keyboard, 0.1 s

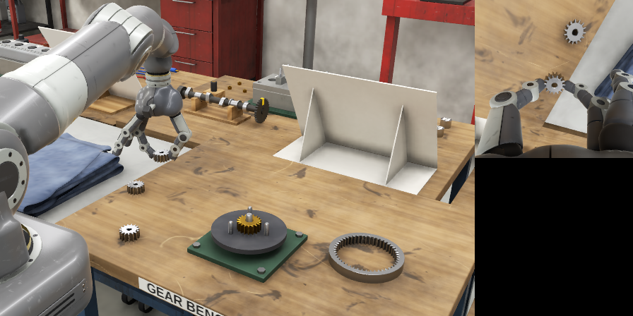R -183 579 1300, 0 100 0, -97 0 23, 33, tips 0 -29 175, 30 108 169, 0 28 177, -30 108 169. Base. Camera 1500, 0 42 91, 100 -1 0

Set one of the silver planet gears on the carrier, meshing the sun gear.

> d10 r12 s12 q1 x15 index 0 -3 1 ring 0 -3 2
